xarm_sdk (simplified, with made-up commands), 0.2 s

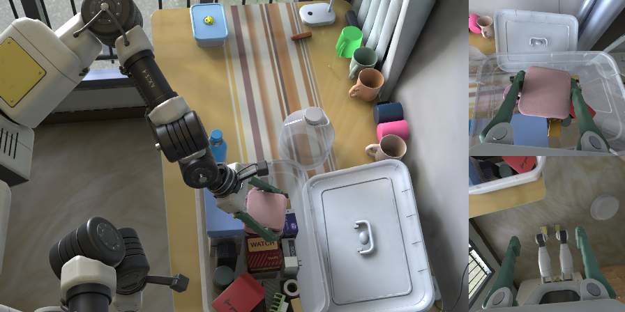R 429 1 310, 0 0 -100, 0 -100 0, 124. L 727 211 243, 68 -14 -72, -19 -98 0, 94. Camera 532 -353 1475, 8 50 -86, 100 -6 6
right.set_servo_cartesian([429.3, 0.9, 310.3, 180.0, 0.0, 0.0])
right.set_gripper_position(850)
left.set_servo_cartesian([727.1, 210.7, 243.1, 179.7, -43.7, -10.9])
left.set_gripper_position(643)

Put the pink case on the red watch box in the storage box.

right.set_servo_cartesian([429.6, 0.9, 310.5, 180.0, 0.0, 0.0])
left.set_servo_cartesian([733.3, 180.1, 220.7, 180.0, -44.2, -12.3])
left.set_gripper_position(579)
